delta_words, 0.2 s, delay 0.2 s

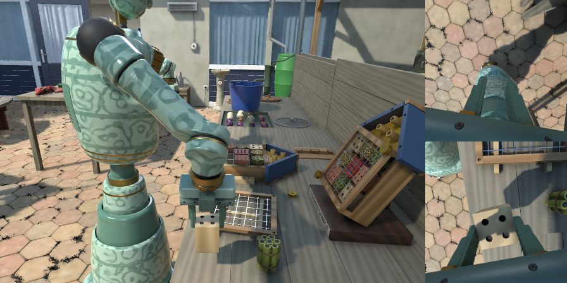R -8 386 540, 0 97 23, 100 0 0, 52. L -235 352 1537, 0 100 -1, 88 0 -47, 29. Base. Camera 514, 0 34 94, 100 -1 0

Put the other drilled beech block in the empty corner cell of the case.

R right 8 up 63 away 51 ccw 9 close 10 L right 0 B500500500
